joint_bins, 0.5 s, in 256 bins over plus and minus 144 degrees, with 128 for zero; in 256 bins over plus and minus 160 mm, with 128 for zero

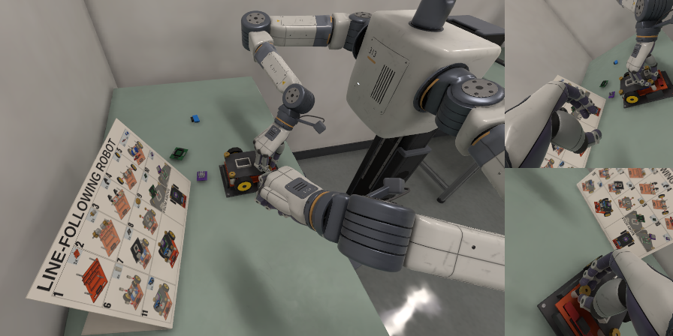R joints 88 19 -105 120 43 -72 87, 438 49 87, -1 0 -100, 91 42 -1, 11, tips 15 32 124, 24 58 125, 6 60 125, -11 42 56, -22 42 51. L joints 73 76 -64 100 131 -61 -53, 514 292 257, 13 -32 -94, -36 87 -34, 26, tips 15 -26 125, 24 -67 125, 7 -67 126, -10 -40 66, -21 -39 60. Torso joints 719. Base. Camera 646 549 657, -20 -65 -73, -97 25 4

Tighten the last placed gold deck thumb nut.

125 120 131 123 132 108 151 0 128 128 128 128 128 128 128 128 128 128 128 128 128 128 128 128 128 128 128 128 128 128 68 128 128 128 128 128 128 128 128 128 128 128 128 128 128 128 128 128 128 128
